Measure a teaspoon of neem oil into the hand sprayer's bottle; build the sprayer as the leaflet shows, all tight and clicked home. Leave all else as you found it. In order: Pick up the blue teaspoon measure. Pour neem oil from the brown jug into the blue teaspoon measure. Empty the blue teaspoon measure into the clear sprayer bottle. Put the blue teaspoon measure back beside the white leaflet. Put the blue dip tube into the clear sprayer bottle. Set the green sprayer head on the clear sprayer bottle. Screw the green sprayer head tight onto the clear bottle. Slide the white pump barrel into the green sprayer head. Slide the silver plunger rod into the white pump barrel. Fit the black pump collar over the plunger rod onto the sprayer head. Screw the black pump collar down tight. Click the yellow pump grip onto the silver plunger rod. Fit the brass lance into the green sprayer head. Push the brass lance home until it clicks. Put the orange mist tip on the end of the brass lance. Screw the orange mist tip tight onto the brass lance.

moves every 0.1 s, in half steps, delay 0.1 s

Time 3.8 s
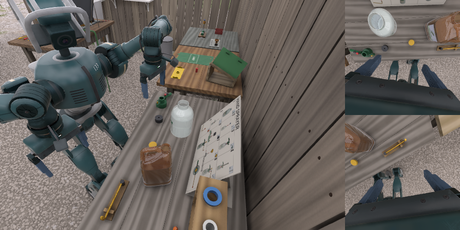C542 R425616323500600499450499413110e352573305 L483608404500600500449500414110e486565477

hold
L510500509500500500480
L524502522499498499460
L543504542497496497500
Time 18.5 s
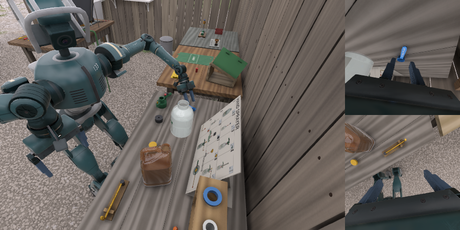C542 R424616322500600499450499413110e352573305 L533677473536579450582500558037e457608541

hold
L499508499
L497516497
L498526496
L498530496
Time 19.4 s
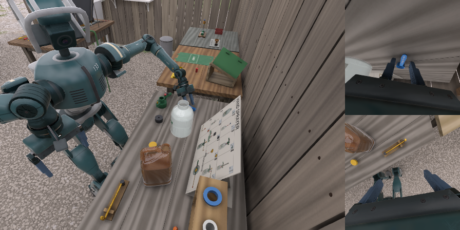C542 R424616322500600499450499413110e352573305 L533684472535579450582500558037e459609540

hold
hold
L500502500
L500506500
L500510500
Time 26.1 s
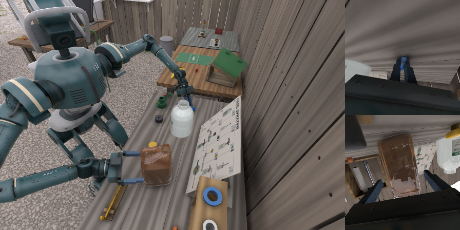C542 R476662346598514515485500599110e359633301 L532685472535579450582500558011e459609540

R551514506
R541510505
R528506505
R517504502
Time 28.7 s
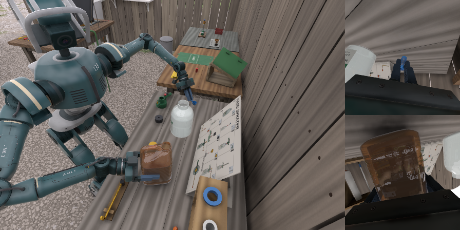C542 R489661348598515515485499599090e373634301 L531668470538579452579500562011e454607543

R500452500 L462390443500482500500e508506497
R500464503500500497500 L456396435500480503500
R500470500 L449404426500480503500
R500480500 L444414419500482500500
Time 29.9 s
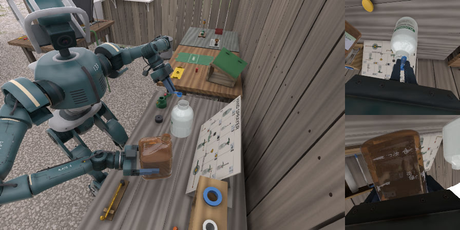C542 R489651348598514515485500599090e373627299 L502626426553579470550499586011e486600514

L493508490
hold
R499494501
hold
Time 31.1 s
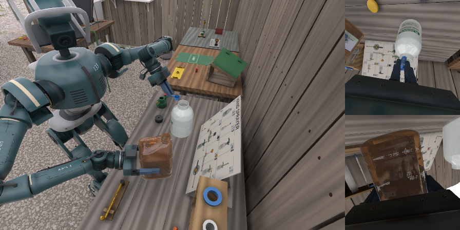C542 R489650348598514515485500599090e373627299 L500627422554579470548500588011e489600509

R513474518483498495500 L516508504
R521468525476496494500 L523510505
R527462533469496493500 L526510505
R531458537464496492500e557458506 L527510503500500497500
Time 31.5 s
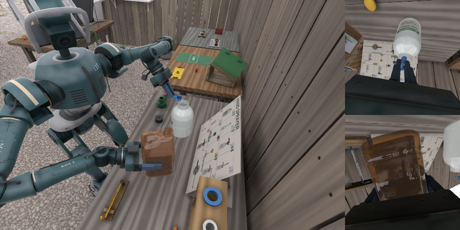C542 R492647351598514515484511598090e378624299 L503629423554579471548500588011e488601511

R533460541464494492500 L521508503
R536460541463494490500 L513506504499498499500
R534464543463494490500
R534466543463496490500 L500500500500500500500
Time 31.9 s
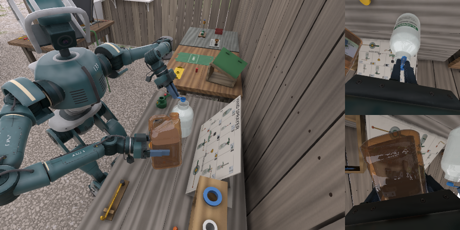C542 R499640359598513515482537591090e390616302 L508631423554579471548500588011e487603512

R536468544463496490500
R537468542463496490500
R539472544463494490500 L499500501
R537474545464496489500
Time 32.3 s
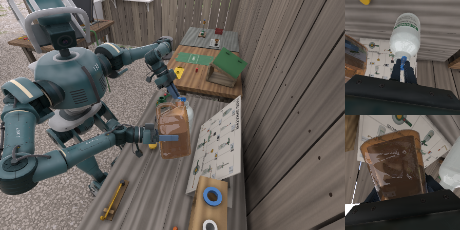C542 R507634368598511514482562577090e402608307 L508631423554579471548500588011e487603512

R536480547464496489500
R536484544464496489500
R533492538468496490500
R527496533473496491500
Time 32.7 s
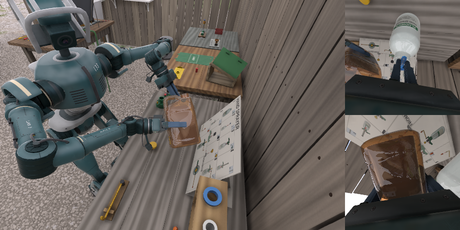C542 R515631378599508515485581557090e413603315 L508631424554579471548500588011e487603512

R518500525480498492500
R512498514487498493500
R503498506
hold
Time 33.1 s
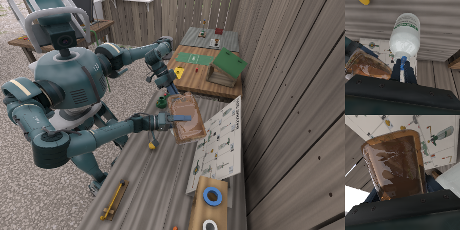C542 R519632383599506516488589543090e419602321 L508631424554579471548500588011e487603512

hold
hold
R500494500499500499500
hold
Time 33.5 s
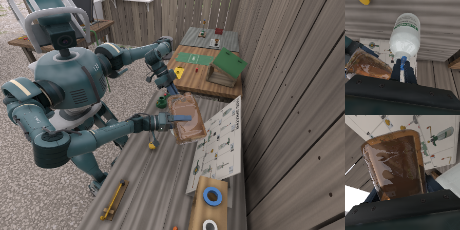C542 R519632383598506516487589543090e419602321 L508631423554579471548500588011e487603512

R499494501 L497498500
hold
hold
L499498501
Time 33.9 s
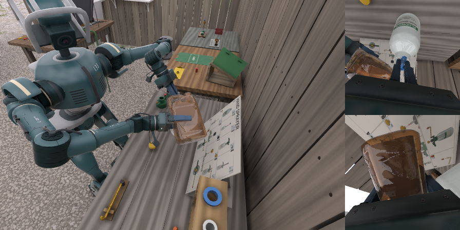C542 R519632383598506516487590542090e419601321 L508631423554579471548500588011e487603512

hold
hold
R499494501
R496496504
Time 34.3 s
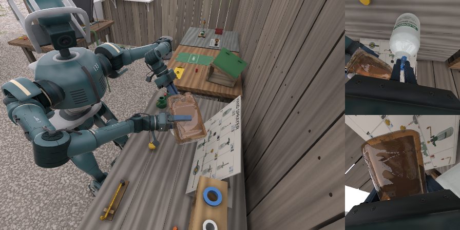C542 R519632383598506516487590542090e419601321 L508631424554579471548500588011e487603512

R493498507
R493500510497500497500
R493500510
R493500510497500497500
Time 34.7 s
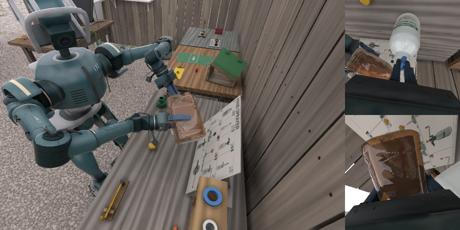C542 R519633385598506516487590542090e420602321 L508631424554579471548500588011e487603512

R492498509496500496500
R493498507496500496500
R496496504496500496500
R499496501496500496500
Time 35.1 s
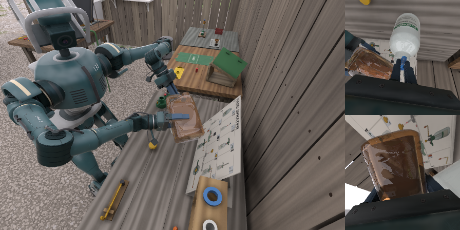C542 R517634386599506516488591539090e420602322 L508631424554579471548500588011e487603512

R499494501496500496500
R497494500494500497500
R499492499
R499492499497500497500
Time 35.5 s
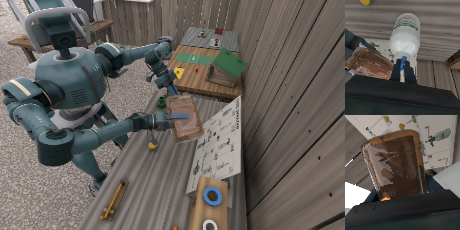C542 R517634387599505516489593536090e421602323 L508631424554579471548500588011e487603512

hold
hold
hold
hold
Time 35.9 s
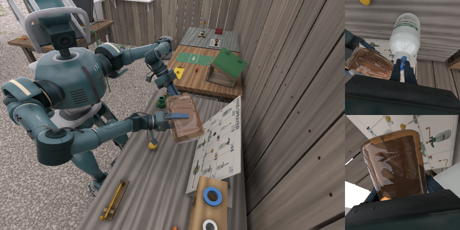C542 R517634386599505516490593535090e421601322 L508631424554579471548500588011e487603512

hold
hold
hold
hold
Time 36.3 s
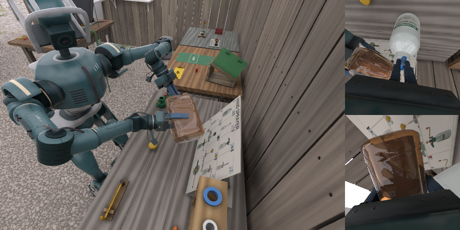C542 R517634386599505516490593535090e421601322 L508631424554579471548500588011e487603512

hold
R500494500497500497500
hold
R500494500496500496500
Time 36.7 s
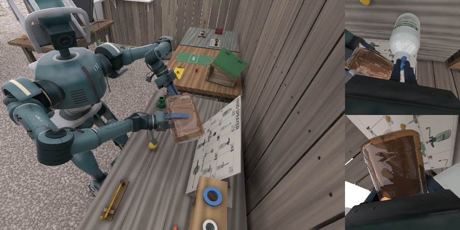C542 R517634386599505516490593535090e421601323 L508631424554579471548500588011e487603512

R500492500496500496500
R499488499496500496500
R499488499496500496500
R499490499
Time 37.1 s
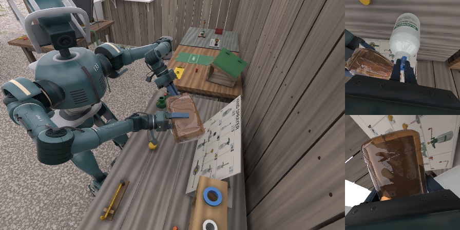C542 R517633386599504515491594532090e421601323 L508631424554579471548500588011e487603512

R500492500497500497500
hold
hold
hold
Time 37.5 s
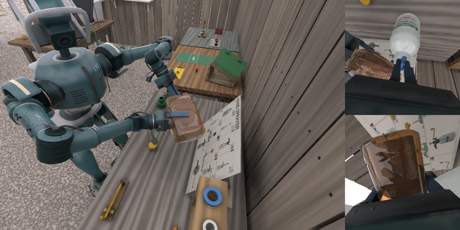C542 R517632386599504515492595530090e421600323 L508631424554579471548500588011e487603512

hold
hold
hold
R499492499499500499500
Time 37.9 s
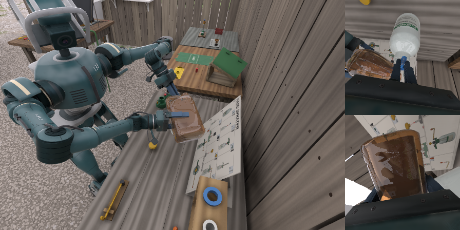C542 R517632386599504515492595530090e421600323 L508631424554579471548500588011e487603512

hold
hold
R499494501
hold
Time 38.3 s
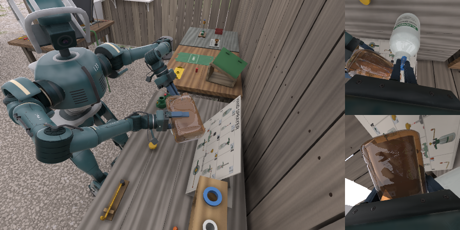C542 R517632386599504515491595529090e421599323 L508631424554579471548500588011e487603512

hold
hold
hold
hold
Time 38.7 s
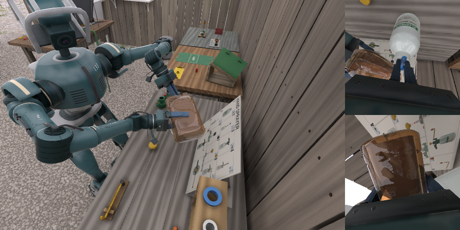C542 R517632386599504515491595529090e421599323 L508631424554579471548500588011e487603512

R499494501498500496500
hold
R500494500
hold
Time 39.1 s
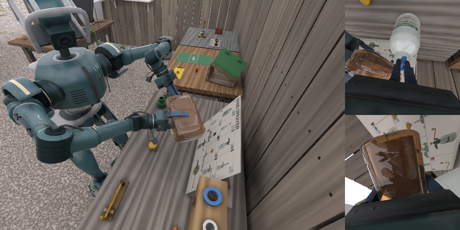C542 R517632386599503515492596528090e421599323 L508631424554579471548500588011e487603512

hold
R497494500
hold
hold
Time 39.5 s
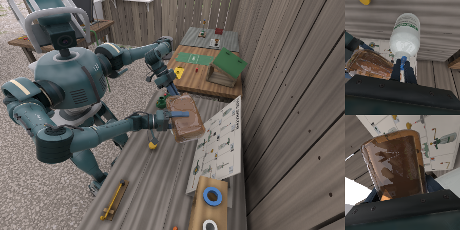C542 R518632386599504515492596528090e421599323 L508631424554579471548500588011e487603512

hold
hold
hold
R500494500499500499500
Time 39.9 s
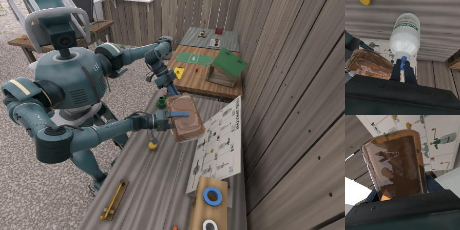C542 R517632386599504515492596528090e421599323 L508631424554579471548500588011e487603512

hold
hold
hold
hold
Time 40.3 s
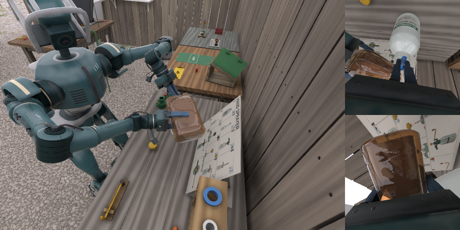C542 R518632386599504515492596528090e421599323 L508631424554579471548500588011e487603512

hold
hold
R499492501
hold
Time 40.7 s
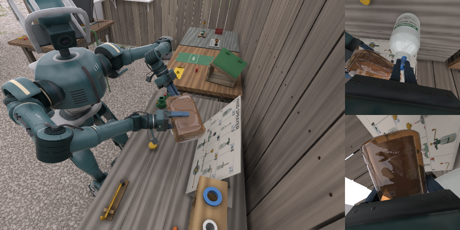C542 R518632386599504515492596528090e421599323 L508631424554579471548500588011e487603512

hold
hold
hold
hold
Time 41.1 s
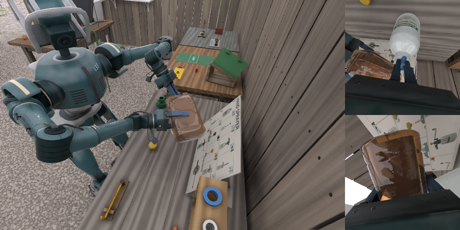C542 R518631386599504515492596528090e421599323 L508631424554579471548500588011e487603512

hold
hold
hold
hold
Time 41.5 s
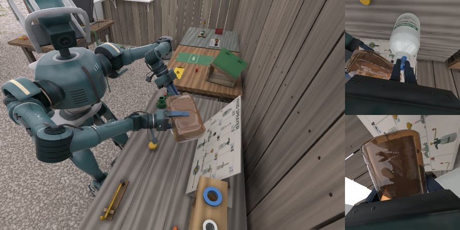C542 R518631386599504515492596528090e421599323 L508631424554579471548500588011e487603512

hold
hold
R499492499497500497500
hold
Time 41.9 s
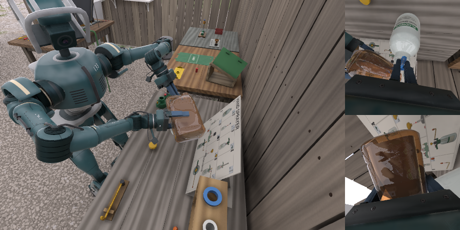C542 R518631386599504515492596528090e421599323 L508631424554579471548500588011e487603512

hold
R499496501
hold
hold
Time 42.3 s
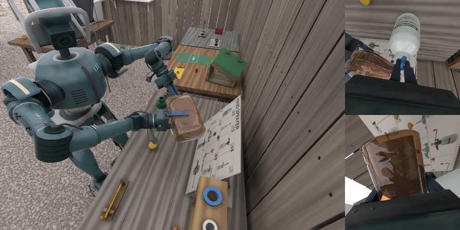C542 R518631386599504515492596526090e421598323 L508631424554579471548500588011e487603512

hold
hold
hold
hold
